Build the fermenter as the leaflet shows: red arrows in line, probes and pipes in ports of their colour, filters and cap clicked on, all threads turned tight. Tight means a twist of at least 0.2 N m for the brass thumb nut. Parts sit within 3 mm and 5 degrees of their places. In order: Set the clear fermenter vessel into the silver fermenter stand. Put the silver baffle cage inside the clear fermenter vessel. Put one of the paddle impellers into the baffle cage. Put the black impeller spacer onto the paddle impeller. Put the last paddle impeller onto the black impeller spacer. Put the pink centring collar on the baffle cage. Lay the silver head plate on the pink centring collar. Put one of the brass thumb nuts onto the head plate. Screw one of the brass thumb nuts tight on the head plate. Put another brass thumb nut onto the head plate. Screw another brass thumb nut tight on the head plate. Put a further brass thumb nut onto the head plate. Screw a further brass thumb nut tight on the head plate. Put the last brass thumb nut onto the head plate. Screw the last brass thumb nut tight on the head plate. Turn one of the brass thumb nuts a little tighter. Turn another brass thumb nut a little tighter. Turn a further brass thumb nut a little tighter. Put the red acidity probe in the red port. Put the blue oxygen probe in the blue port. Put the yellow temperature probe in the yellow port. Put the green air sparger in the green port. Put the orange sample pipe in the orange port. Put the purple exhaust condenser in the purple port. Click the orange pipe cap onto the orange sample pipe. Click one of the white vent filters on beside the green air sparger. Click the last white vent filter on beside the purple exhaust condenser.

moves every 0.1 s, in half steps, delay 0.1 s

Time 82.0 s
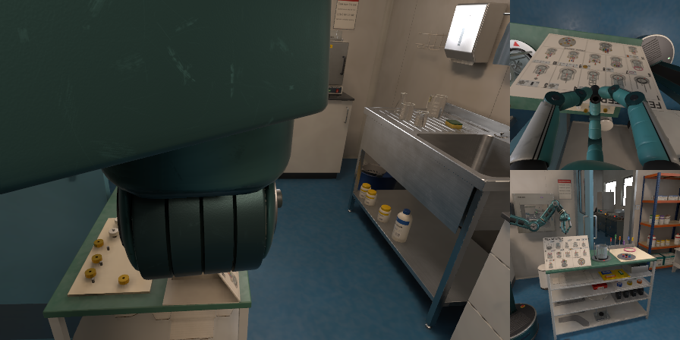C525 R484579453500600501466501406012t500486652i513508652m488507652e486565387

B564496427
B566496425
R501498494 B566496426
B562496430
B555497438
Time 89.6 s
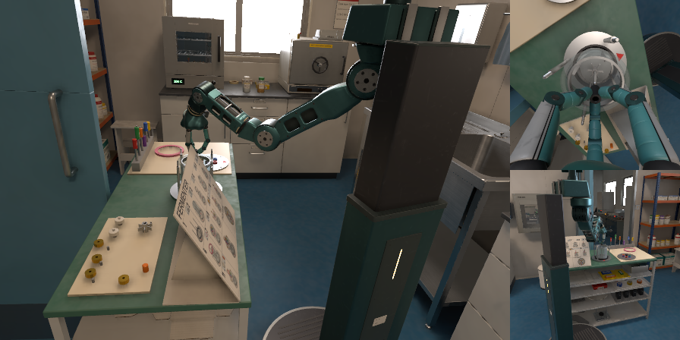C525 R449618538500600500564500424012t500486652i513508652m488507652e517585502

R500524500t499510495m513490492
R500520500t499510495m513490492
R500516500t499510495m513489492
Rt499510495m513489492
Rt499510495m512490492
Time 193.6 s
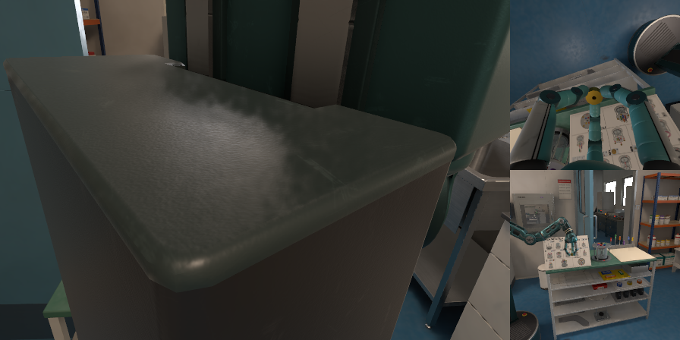C525 R554608463500600500431500428020t500480653i515509653m484509652e538579391

R502500499i487495494m507494496 B559501478
Ri487495494m507494496 B551501480
Ri487495494m507494496 B541501481
R493496496i487495494m507494496 B529501487
Rt499509496i487495494m507494496 B515502492
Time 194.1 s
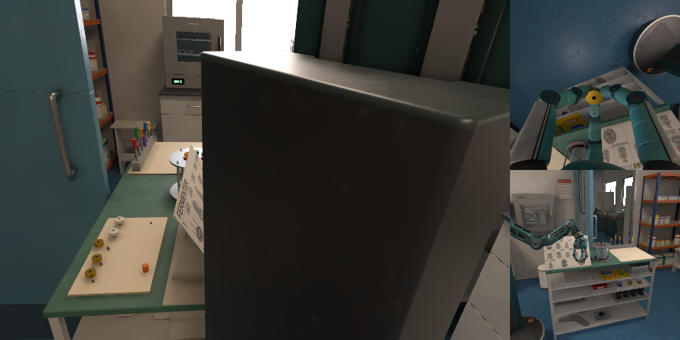C525 R584609475499600500427500432020t500480653i515509653m485509652e563579403

Rt499509496i487495494m507494496 B506502498
Rt499509496i487495494m507494496 B506502505
Rt499509496i487495494m507494496 B512502513
Rt499509496i487495494m507494496 B519502520
Rt499509496i487495494m507494496 B526502526
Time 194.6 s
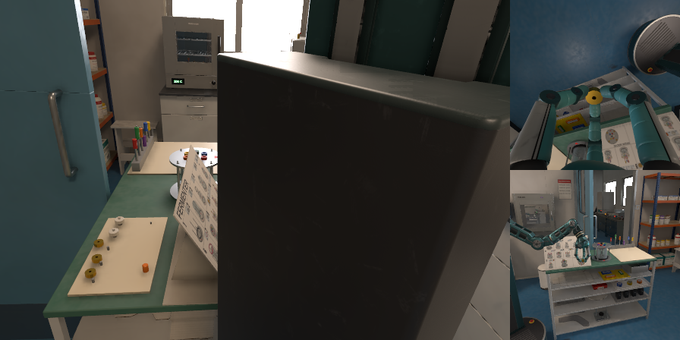C525 R582608478500600501428501430020t500480653i515509653m485509652e564579406

Rt499509496i487495494m507494496 B533502533
R499500502t499509496i487495494m507494496 B539503539
Rt499509496i487495494m507494496 B544503546
Rt499509496i487496494m507494496 B549503551
Rt499509496i487496494m507494496 B555504557
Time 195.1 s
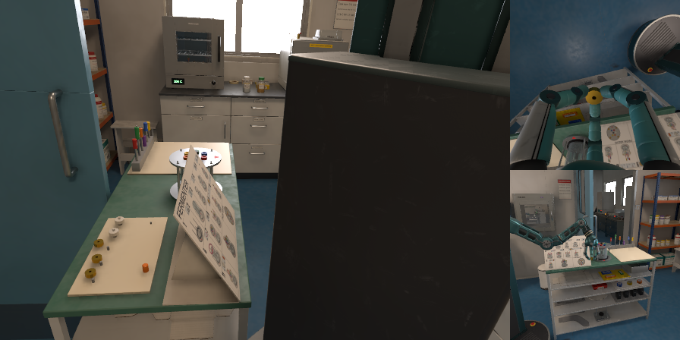C525 R574608495500600500439500421020t500480653i515509653m485509652e566579419

R501502503t499509496i487496494m507494496 B560504563
Rt499509496i487496494m507494496 B564505567
Rt499509496i487496494m508494496 B567505571
Rt499509496i487496494m508494496 B570505575
R497500501t499509496i487496494m507494496 B573506577
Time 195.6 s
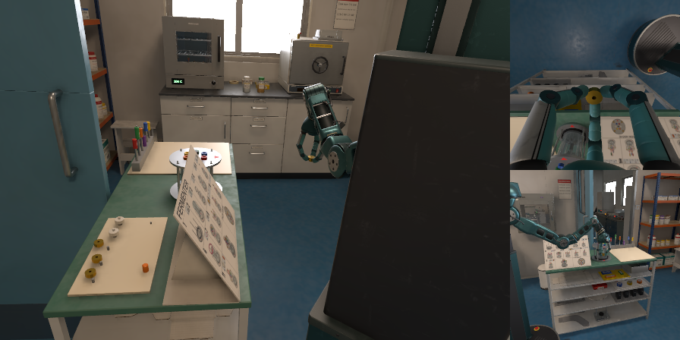C525 R554608520500600500461500408020t500480652i515509653m485509652e565579444

Rt499509496i487496494m507494496 B575506581
Rt499509496i487496494m507494496 B576506582
Rt499509496i487496494m508494496 B577506582
Rt499509496i487496494m508494496 B577506584
Rt499509496i487496494m507494496 B577506584
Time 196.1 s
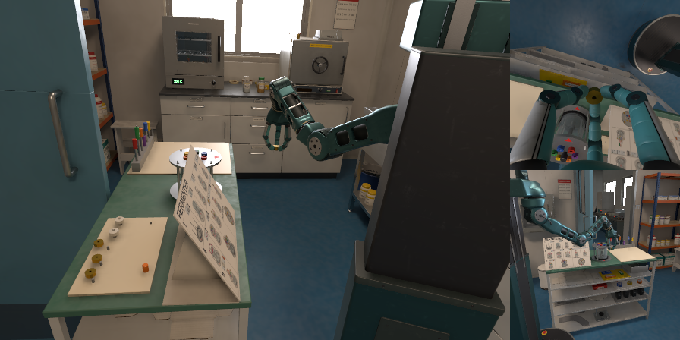C525 R523608542500600500490500401020t500480652i515509653m485509652e556579472

Rt499509496i487496494m507494496 B577506583
Rt499509496i487496494m507494496 B575506581
Rt499509496i487496494m508494496 B573506579
Rt499509496i487496494m508494496 B571505576
Rt499509496i487496494m508494496 B568505572
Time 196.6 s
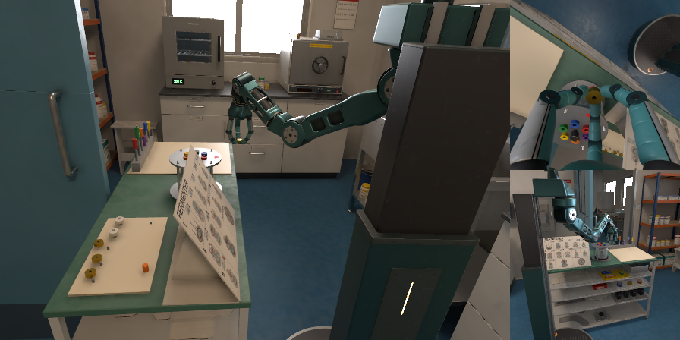C525 R483608554500600500523500403020t500480652i515509653m485509652e535579502

Rt499509496i487496494m507494496 B565504569
Rt499509496i487496494m507494496 B560504565
Rt499509496i487496494m508494496 B556503559
Rt499509496i487496494m508494496 B551503554
R502498498t499509496i487496494m508494496 B546502547
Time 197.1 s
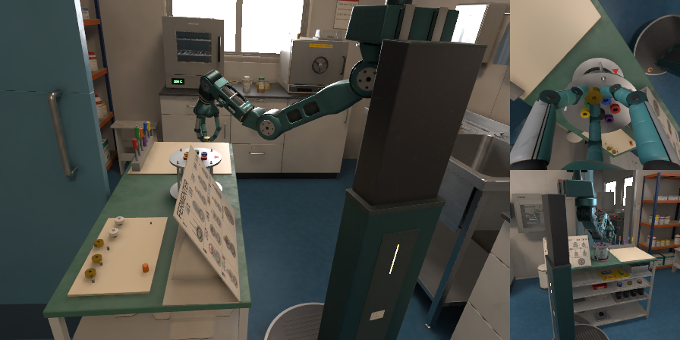C525 R453608555500600500545500411020t500480652i515509653m485509652e516579516

Rt499509496i487496494m507494496 B540502542
Rt499509496i487496494m507494496 B534501535
R502498498t499509496i487496494m507494496 B528501528
Rt499509496i487496494m508494496 B521501521
R502498500t499509496i487496494m508494496 B515500515
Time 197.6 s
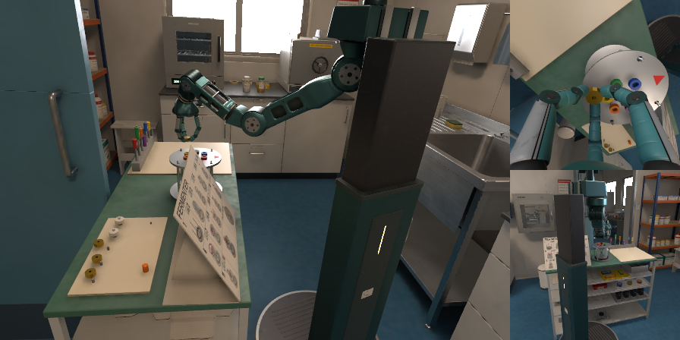C525 R437608553500600500556500417020t500480652i515509653m485509652e504579522

Rt499509496i487496494m508494496 B508500508
Rt499509496i487496494m507494496
Rt499509496i487496494m507494496
R502498498t499509496i487496494m508494496
Rt499509496i487496494m508494496
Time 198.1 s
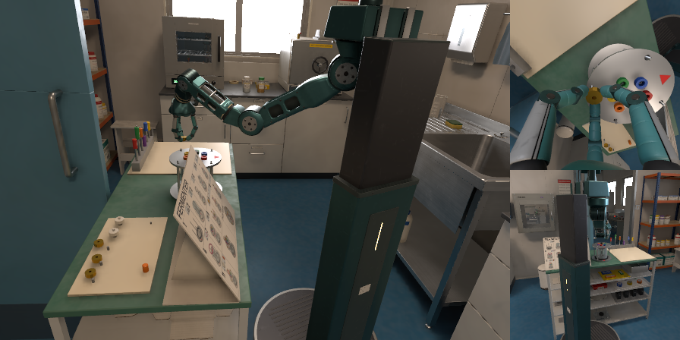C525 R435608553500600500557500418020t500480652i515509653m485509652e503579523

Rt499509496i487496494m508494496
Rt499509496i487496494m507494496
Rt499509496i487496494m507494496
Rt499509496i487496494m508494496
Rt499509496i487496494m508494496
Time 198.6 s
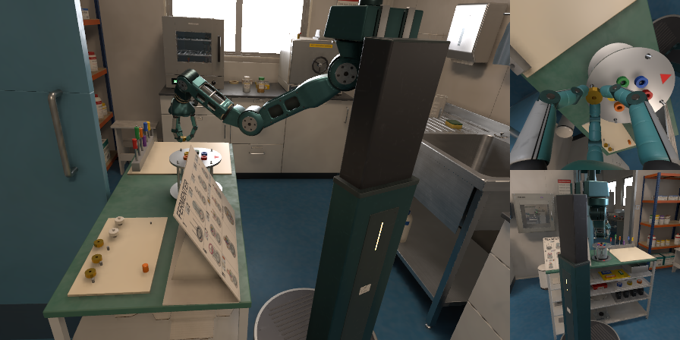C525 R435608553500600500557500418020t500480652i515509653m485509652e503579523

Rt499509496i487496494m508494496
Rt499509496i487496494m507494496
R496498498t499509496i487496494m507494496
R490498495500498500500t499509496i487496494m508494496
R488504493t499509496i487496494m508494496
R488512495t499509496i487496494m508494496
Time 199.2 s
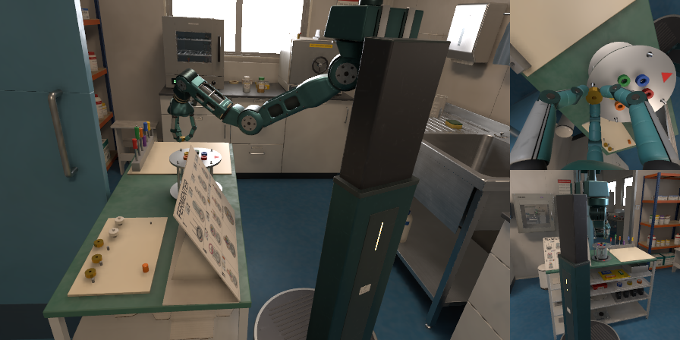C525 R434608552500600500558500419020t500480652i515509653m485509652e502578523

R494512498t499509496i487496494m508494496
Rt499509496i487496494m508494496
R500500500t499509496i487496494m508494496
Rt499509496i487496494m508494496
R500500500t499509496i487496494m508494496
R500512498t499509496i487496494m508494496
R500528496t499509496i487496494m508494496
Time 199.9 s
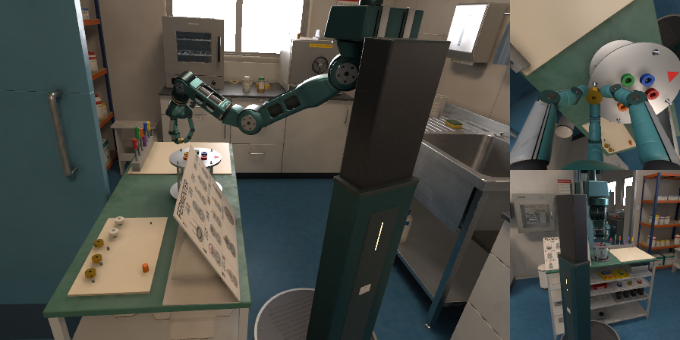C525 R433610551500600500558500419020t500480652i515509653m485509652e502578522

R502532496t499509496i487496494m508494496
R502524500t499509496i487496494m508494496
R500518500t499509496i487496494m508494496
R500516500t499509496i487496494m508494496
R500512500t499509496i487496494m508494496
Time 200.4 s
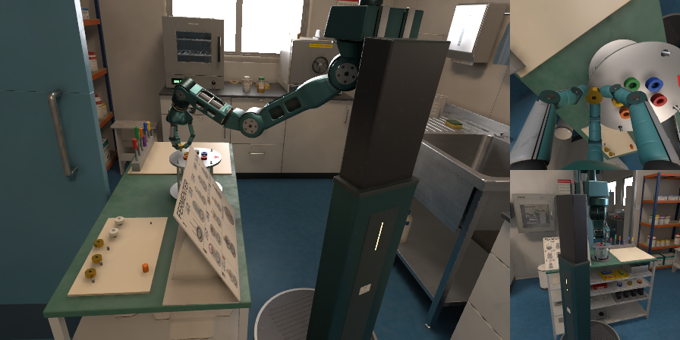C525 R433617551500600500558500419020t500480652i515509653m485509652e504581521

Rt499509496i487496494m507494496
Rt499509496i486496494m508493496
Ri487496494m507494496
Rt499507497i490497496m506495497
Rt500503499i496499499m502498499
Rt500499500i501500500m499500500
Rt500499500m499501500
Rt500498500i501501500m498501500
R500502500t500498500i502501500m498501500
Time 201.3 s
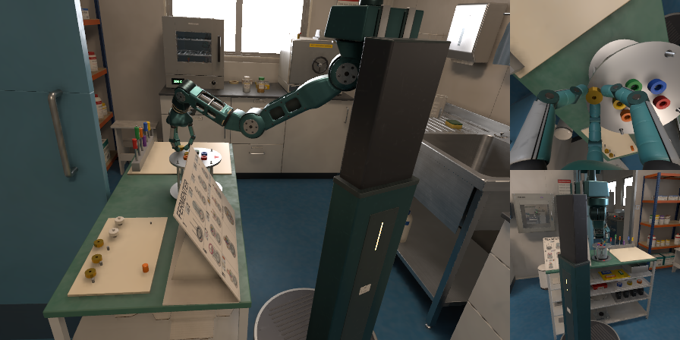C525 R433618551500600500558500419024t500478653i517510653m483510652e504581521

Rt500495500i505503500m495503500
Ri506503499m495503500
Rt500498500
Ri502501500
hold
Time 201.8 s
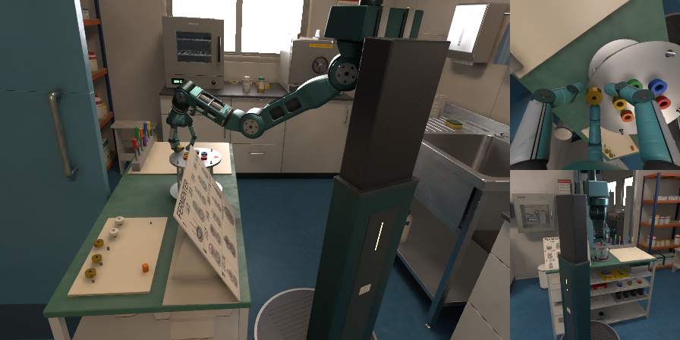C525 R433618551500600500558500419035t500474653i523513652m478513652e504581521

R500492500
R500484500
R500482496496500498500
R501486490492500494500
R499490488491500491500
